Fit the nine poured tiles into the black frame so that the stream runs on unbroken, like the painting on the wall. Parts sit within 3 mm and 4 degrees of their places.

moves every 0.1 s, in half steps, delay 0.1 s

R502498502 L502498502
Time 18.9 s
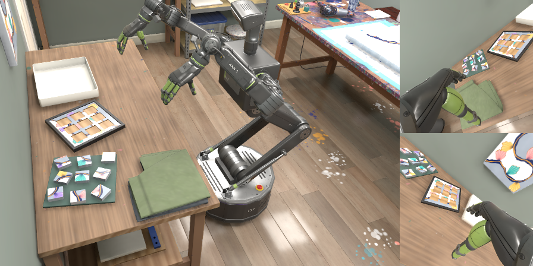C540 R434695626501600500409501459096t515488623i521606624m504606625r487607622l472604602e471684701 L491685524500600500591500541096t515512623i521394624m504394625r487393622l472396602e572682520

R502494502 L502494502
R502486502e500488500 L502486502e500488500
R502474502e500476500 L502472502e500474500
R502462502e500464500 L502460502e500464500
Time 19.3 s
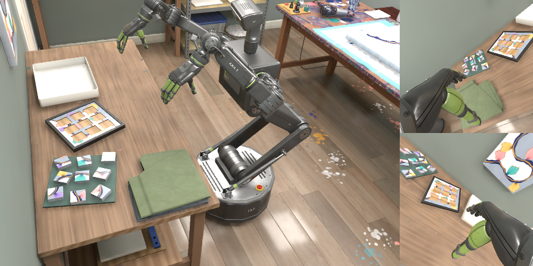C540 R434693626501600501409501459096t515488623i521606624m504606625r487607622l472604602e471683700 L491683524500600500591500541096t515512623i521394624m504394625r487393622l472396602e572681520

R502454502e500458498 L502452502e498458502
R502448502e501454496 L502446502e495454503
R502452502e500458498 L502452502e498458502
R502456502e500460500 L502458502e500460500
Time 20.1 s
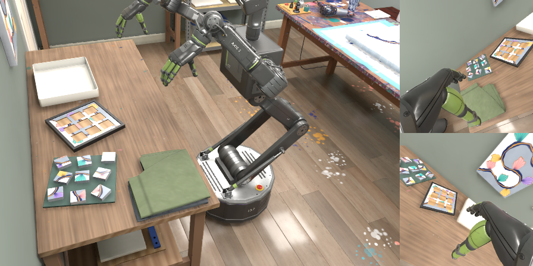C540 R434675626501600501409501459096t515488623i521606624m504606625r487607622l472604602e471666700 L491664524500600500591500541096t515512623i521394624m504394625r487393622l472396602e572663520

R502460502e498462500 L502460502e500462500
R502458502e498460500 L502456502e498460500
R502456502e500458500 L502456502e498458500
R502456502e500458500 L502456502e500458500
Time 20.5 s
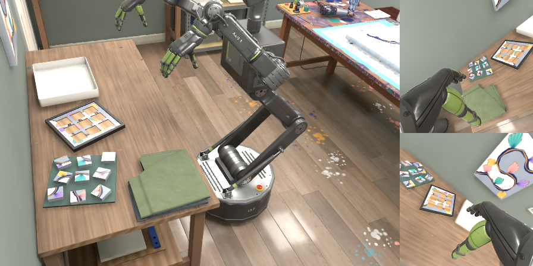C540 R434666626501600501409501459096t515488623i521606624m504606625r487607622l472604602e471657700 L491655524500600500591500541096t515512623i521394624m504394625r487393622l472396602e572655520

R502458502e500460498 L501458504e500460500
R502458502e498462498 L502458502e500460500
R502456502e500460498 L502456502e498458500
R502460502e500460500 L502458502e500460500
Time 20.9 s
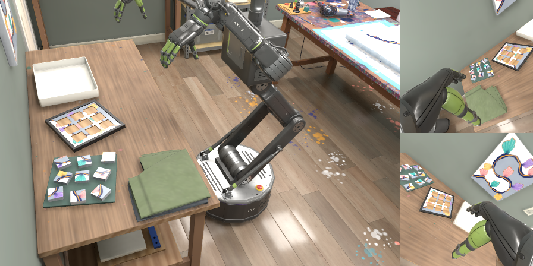C540 R434657626501600501409501459096t515488623i521606624m504606625r487607622l472604602e471648700 L491646524500600500591500541096t515512623i521394624m504394625r487393622l472396602e572646520

R502468502e498464502 L502466502e501466496
R502478502e497476504 L504478503e503476496
hold
hold
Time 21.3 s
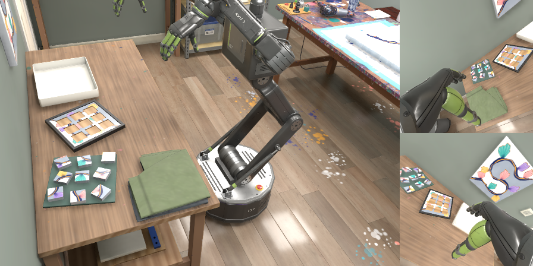C540 R434651625501600500409501459096t515488623i521606624m504606625r487607622l472604602e471640701 L491641524500600500591500541096t515512623i521394624m504394625r487393622l472396602e572638520

hold
hold
hold
B501500501
B504501507
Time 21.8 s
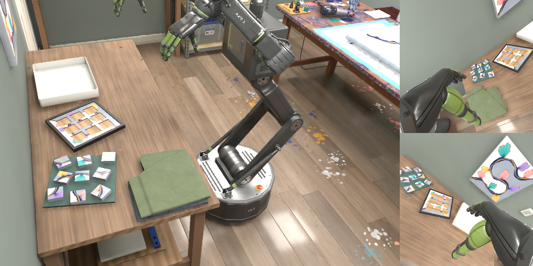C540 R434651626501600500409501459096t515488623i521606624m504606625r487607622l472604602e471641701 L491641524500600500591500541096t515512623i521394624m504394625r487393622l472396602e572638520

L500498502 B509502517
B515503529
B520504539
B526506549
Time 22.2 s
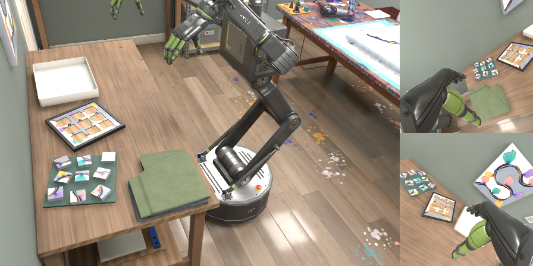C540 R432651615501600500411501454096t515488623i521606624m504606625r487607622l472604602e466641694 L495641517500600500588500547096t515512623i521394624m504394625r487393622l472396602e575638518

B530507557
B533508564
B536509569
B539509574
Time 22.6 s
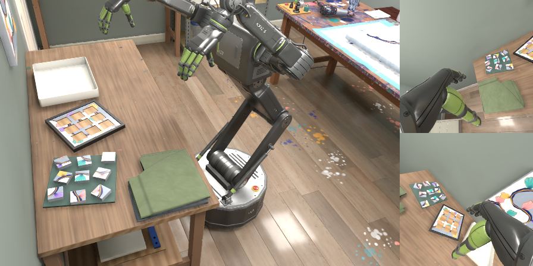C540 R428652581501600501421501439096t515488623i521606624m504606625r487607622l472604602e449641667 L508641496500600500579500562096t515512623i521394624m504394625r487393622l472396602e586638512

B541510578
B541511580
B541511579
B540510577
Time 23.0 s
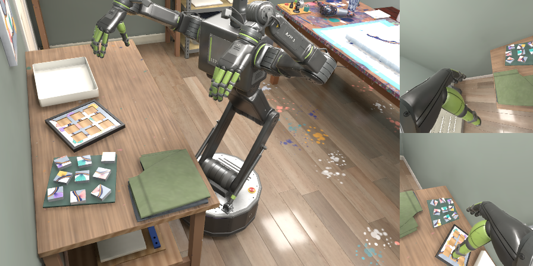C540 R433652537501600501437501422096t515488623i521606624m504606625r487607622l472604602e433640626 L530641472500600500562500578096t515512623i521394624m504394625r487393622l472396602e603638506

B538509574
B536509571
B533508563
B530507557
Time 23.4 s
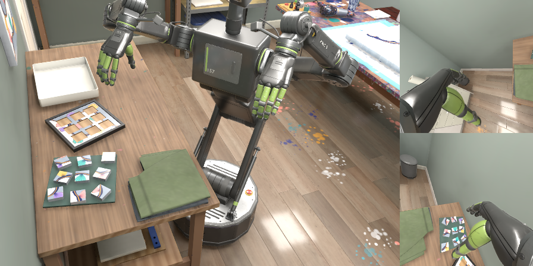C540 R448651498500600501456501410096t515488623i521606624m504606625r487607622l472604602e428640584 L556641456500600500543500590096t515512623i521394624m504394625r487393622l472396602e620638505

B526506549
B521504539
B515503528
B509502518
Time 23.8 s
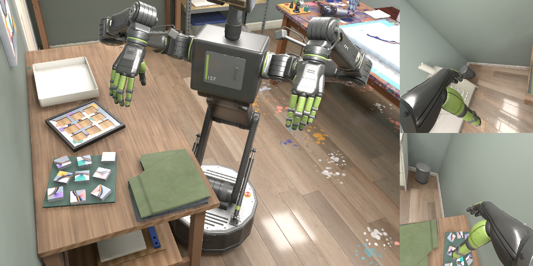C540 R461651475500600501469501405096t515488623i521606624m504606625r487607622l472604602e429640555 L574641448500600500531500595096t515512623i521394624m504394625r487393622l472396602e631638506

hold
hold
hold
R498500502
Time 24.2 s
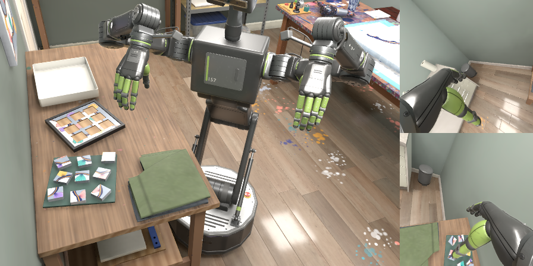C540 R463651472500600501471501404096t515488623i521606624m504606625r487607622l472604602e430640549 L577641449500600500529500596096t515512623i521394624m504394625r487393622l472396602e634638507

L498500498
hold
hold
hold
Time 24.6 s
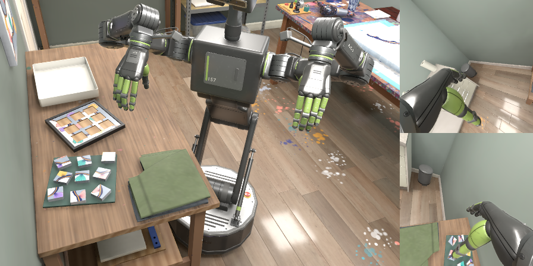C540 R463651472500600501471501404096t515488623i521606624m504606625r487607622l472604602e430641549 L577641448500600500529500596096t515512623i521394624m504394625r487393622l472396602e633638507

hold
hold
hold
Rr500499500
Ri501500500m501500500r500480501l501492504
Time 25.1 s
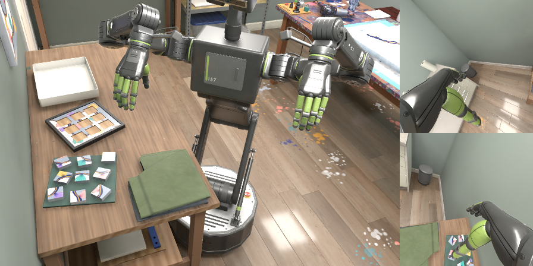C540 R463651472500600501471501404096t515488623i521606624m504606625r487607622l472604602e430640549 L577641448500600500529500596096t515512623i521394624m504394625r487393622l472396602e633638507

Ri502500500m502500500r501448487l503463506
Ri502500500r502438457l507439486
Rr502460448l506448460
Rr502488463l504475456
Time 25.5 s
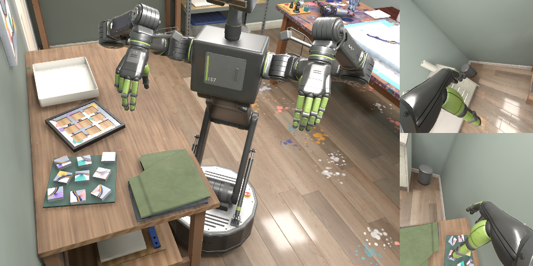C540 R463651472500600501471501404096t515488623i523605624m506606625r489544592l477550599e430640549 L577641448500600500529500596096t515512623i521394624m504394625r487393622l472396602e633638507

Rr501499488l500497472
Rr500500498l500500492
R500500502t500505501i500493501m500494500r500500497l500501496
R495508503500506500500t500512501i500485501m500488500
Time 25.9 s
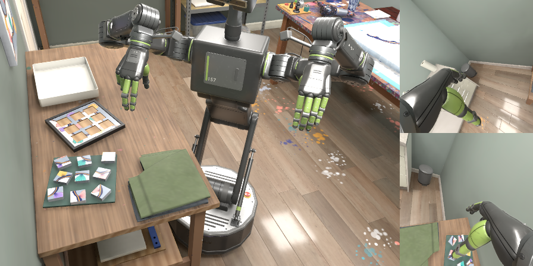C540 R463651472500600501471501404096t515488623i523605624m506606625r490540569l479538562e430640549 L577641448500600500529500596096t515512623i521394624m504394625r487393622l472396602e633638507

R492518503500512500500t500513501i501486501m500488500
R486530502500518500500t500513500i501489500m500488500
R480542501500522500500t500512500i500496500m500488500
R475552503500530500500t500506500i500496500m500495500
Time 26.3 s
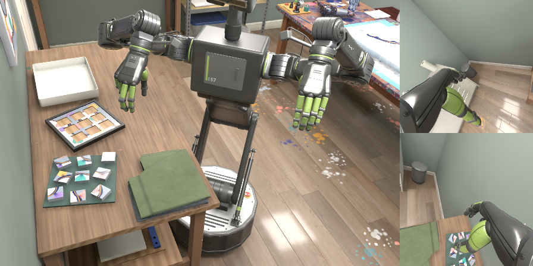C540 R461657472500600501461501408070t515504624i524588626m506590625r490540567l478539560e429642549 L577641448500600500529500596096t515512623i521394624m504394625r487393622l472396602e633638507

R471562502500538500500t500504500i500496500m501495500
R465574501498544500500t500508500i500496500r500500499
R460584500498550500500t500502500
R458592500500554500500t500509499i499495499m500495499r500501499l501500499
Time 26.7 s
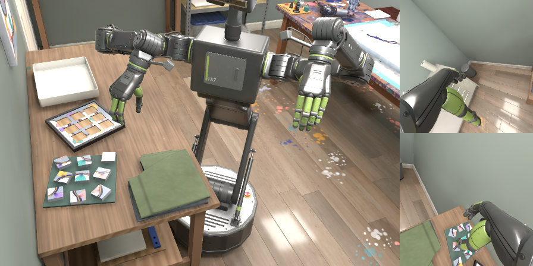C540 R454672472500600500436500423056t515513624i524583626m507584625r490540566l478539560e426647550 L577641448500600500529500596096t515512623i521394624m504394625r487393622l472396602e633638507

R456596500500556500500t500497500i500500499m499500500r500501500l501500500
R456598500500558500500i500501500m500501500
R456598500500560500500r500500501e509524481
R456598500500558500500m500501500e511522479
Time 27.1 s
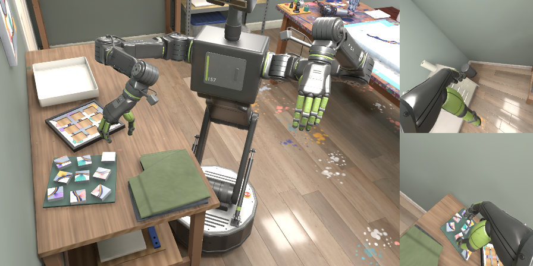C540 R445693471501600500410501457057t515511624i524583625m506583625r490541566l479539559e425655547 L577641448500600500529500596096t515512623i521394624m504394625r487393622l472396602e633638507

R455600502500558500500e513524478
R455606502500560500500e518530472
R456608500500560500500
R458610498500556500500
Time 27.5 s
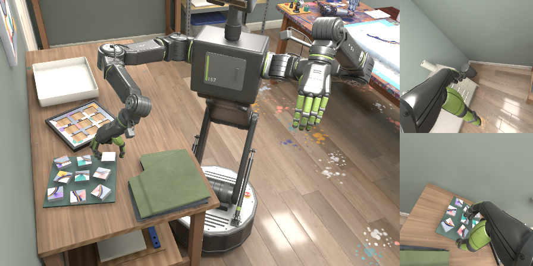C540 R435716471501600501400501500058t515510624i524583625m506583625r490540566l479539560e428660542 L577641448500600500529500596096t515512623i521394624m504394625r487393622l472396602e633638507

R460608500498550500500
R465598501498542502500
R471584502500536502500
R480570501500528500500
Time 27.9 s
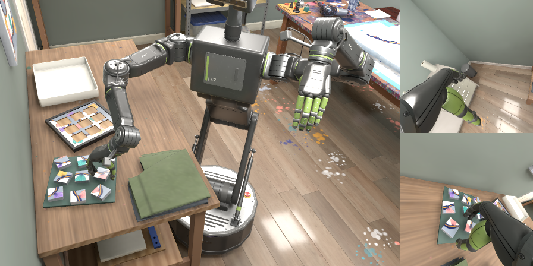C540 R427738471500600500406500535058t515510624i524583625m506583625r490540566l479539560e433673536 L577641448500600500529500596096t515512623i521394624m504394625r487393622l472396602e633638507

R486558502498520500500
R492542503498512500500
R495528503500506500500
R498514502
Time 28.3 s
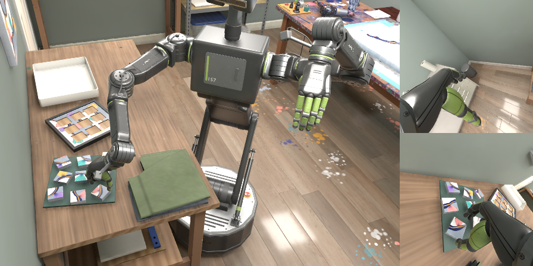C540 R424750471500600500412500547058t515510624i524583625m506583625r490540566l479539560e438681533 L577641448500600500529500596096t515512623i521394624m504394625r487393622l472396602e633638507

hold
hold
hold
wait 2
R499494504
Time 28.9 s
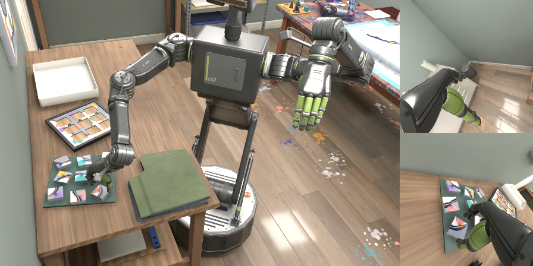C540 R424752471500600500412500547058t515510624i524583625m506583625r490540566l479539560e439682532 L577641448500600500529500596096t515512623i521394624m504394625r487393622l472396602e633638507

hold
hold
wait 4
R498504502
R496510499
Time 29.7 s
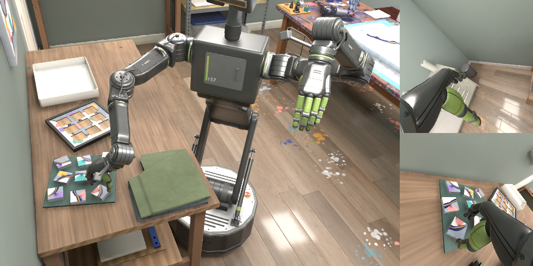C540 R424751471500600500412500547058t515510624i524583625m506583625r490540566l479539560e438682532 L577641448500600500529500596096t515512623i521394624m504394625r487393622l472396602e633638507

R496514497
R496514497
R496518499
R498520502
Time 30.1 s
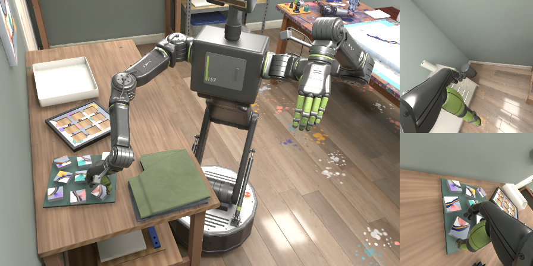C540 R423754470500600500412500547058t515510624i524583625m506583625r490540566l479539560e440684532 L577641448500600500529500596096t515512623i521394624m504394625r487393622l472396602e633638507

R499516504
R499510504
R500506502
hold
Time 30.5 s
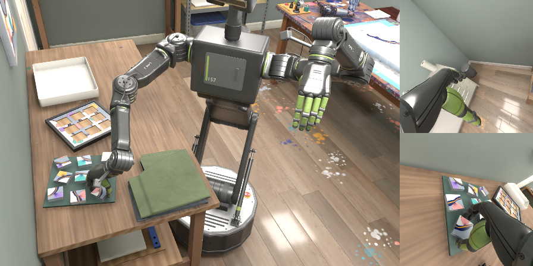C540 R423758470500600500412500547058t515510624i524583625m506583625r490540566l479539560e441686531 L577641448500600500529500596096t515512623i521394624m504394625r487393622l472396602e633638507

hold
hold
Rt500505500i500495500m500495500
hold
Rt500501500i500499500m500499500
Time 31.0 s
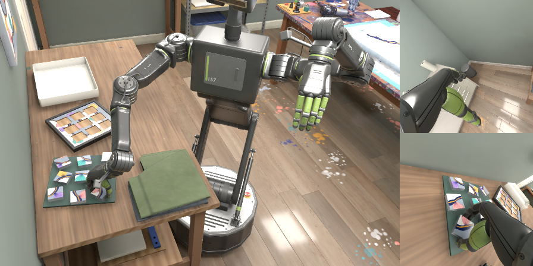C540 R423758470500600500412500547053t515513624i524580625m506581625r490540566l479539560e441686531 L577641448500600500529500596096t515512623i521394624m504394625r487393622l472396602e633638507

Rt500509499i500496500m500496499r500500499l500500499
Rt501520497i499491499m500491498r500500497l500500497
Rt502528494i499486498m500487497
R499492504t502523495i499488498m500489497r500500497l501500497
R499484504t501519496i499489498m500490498r500500497
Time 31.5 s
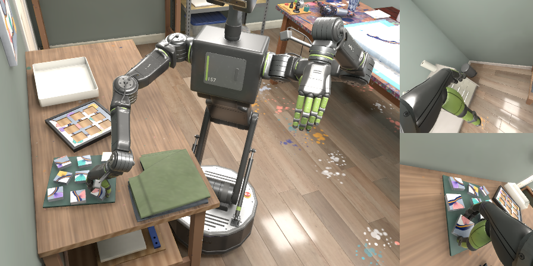C540 R423758470500600500412500547047t515517624i524578625m506579625r490540564l479539557e441686531 L577641448500600500529500596096t515512623i521394624m504394625r487393622l472396602e633638507

R499470506t501514498i499491499m499492499l500500498
R497458508t500511498i500494499m499494499r500500497l500500498
R487456522500492500500t500508499i500495499m500496499l500500498
R471464546500484500500t500506500i500496500m500497500r500500497l500501498
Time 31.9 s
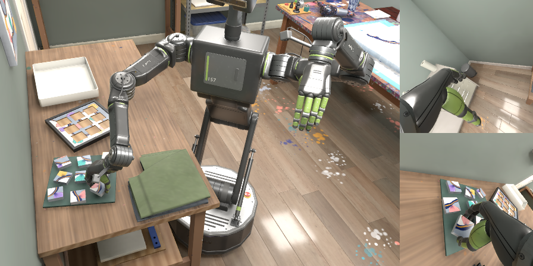C540 R422752471500600500412500547048t515516624i524578625m506578625r491540560l479539554e439683532 L577641448500600500529500596096t515512623i521394624m504394625r487393622l472396602e633638507

R456476568500476500500t500506500i500497500r499501498
R445488585500472500500
R439494598500466500500t501507499m500497499r499502500l500501500
R436496606500462498500
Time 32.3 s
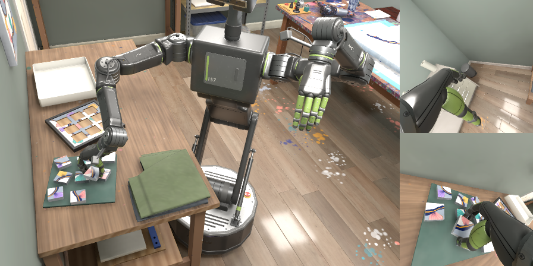C540 R412748486500600500404500530049t515515625i524578625m506579626r490541558l479540553e423677547 L577641448500600500529500596096t515512623i521394624m504394625r487393622l472396602e633638507

R434498610500462498500
R431496611500460500500
R431496613500460500500t500508499i499496499m500496499
R431496611500460500500t500509499r500500499
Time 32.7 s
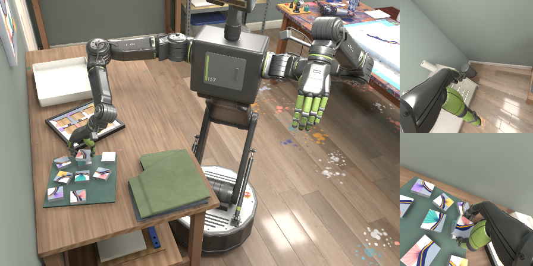C540 R398747510500600500400500500049t515515624i524578625m506579625r490542558l478541553e408674577 L576641448500600500529500596096t515512623i521394624m504394625r487393622l472396602e633638507

R429496613500460500500r500501499l500500499
R429496613500462500500i500495500r500501498
R431496613500462500500t501510499m500496499
R431496611500460500500l500501499
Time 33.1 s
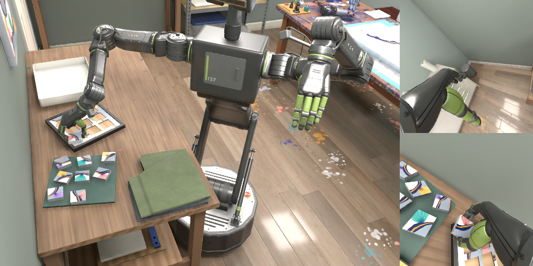C540 R383747534501600500404501471048t515515624i524578625m506578625r490543557l478541552e408675611 L576641449500600500529500596096t515512623i521394624m504394625r487393622l472396602e633638507

R432496609500460500500e546506614
R436496604500464500500e544506589
R444498593500468502500e539502568
R450500582500470502500e529494549
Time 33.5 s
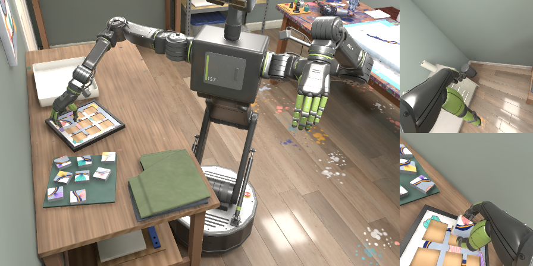C540 R369747557502600500416502446048t515515624i524578625m506578625r490543556l478542551e417676636 L576641449500600500529500596096t515512623i521394624m504394625r487393622l472396602e633638506

R458506567500474502500e518494527
R468516552500480502500e508496513
R479522535500486502500e502500502
R491524519t501509499e497504495
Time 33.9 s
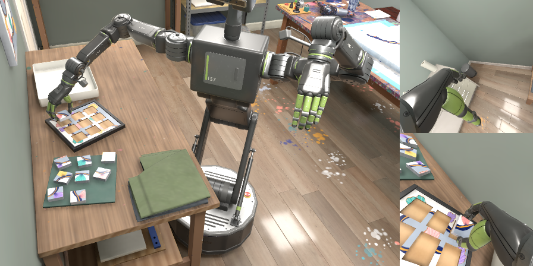C540 R361750570501600500426501432048t515515624i524578625m506578625r490543556l478542551e422675643 L576641449500600500529500596096t515512623i521394624m504394625r487393622l472396602e633638506

R497516506e495504493
hold
hold
hold
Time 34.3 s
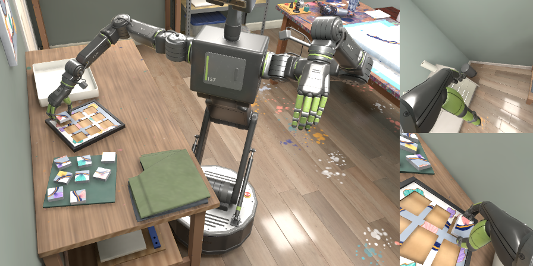C540 R359753572501600500427500431048t516515624i524578625m506578625r490543556l478542551e421675642 L576641449500600500529500596096t515512623i521394624m504394625r487393622l472396602e633638506

hold
hold
R504498501
R506498499
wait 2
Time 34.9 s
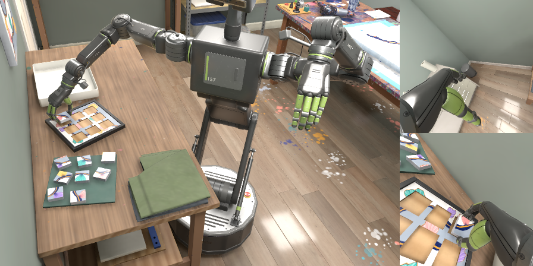C540 R360753572501600500427500431048t516515624i524578625m506578625r490543556l478542551e421675642 L576641449500600500529500596096t515512623i521394624m504394625r487393622l472396602e633638506

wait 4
R503500496501498496500
R501504494501498492500
R501510494501498492500
R503514494499498494500
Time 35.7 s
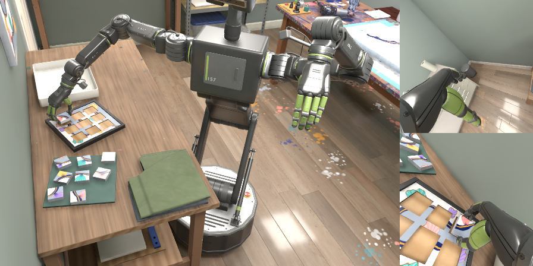C540 R360754571504600500428503431048t516515624i524578625m506578625r490543556l478542551e421675641 L576641449500600500529500596096t515512623i521394624m504394625r487393622l472396602e633638506

R503510496
R502506500500500498500
R498502502
R496500501
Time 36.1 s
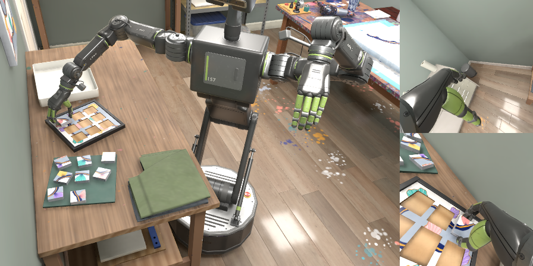C540 R360757570507600500429505430048t516515624i524578625m506578625r490543556l478542551e419676639 L576641449500600500529500596096t515512623i521394624m504394625r487393622l472396602e633638506

R498500500499500506500
R502500500501500510500
R506500499501500510500
R506500499499500506500t499509499i499497500m500497500l501499501
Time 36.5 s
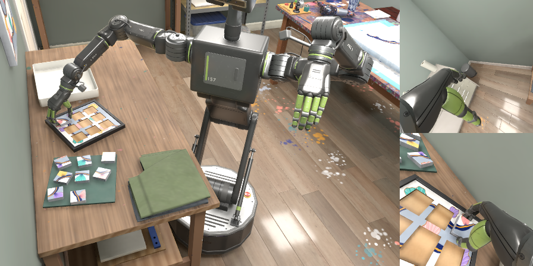C540 R359757570504600500429503430048t516515624i524578625m506578625r490543556l478542551e419675639 L576641449500600500529500596096t515512623i521394624m504394625r487393622l472396602e633638506

hold
Rr500500501
hold
hold
Rt500504500i500498500m500499500
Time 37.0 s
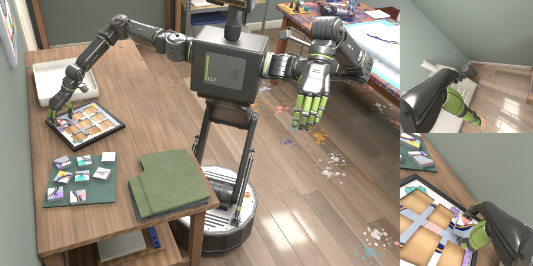C540 R360757570501600500428501430049t515515624i523578626m506578625r490543557l478541552e420675640 L576641449500600500529500596096t515512623i521394624m504394625r487393622l472396602e633638506

Rt501500500i501500500m500499500r500500499
Rt500498500i500502500m500502500
Rt500497500i500504500m500504500
hold
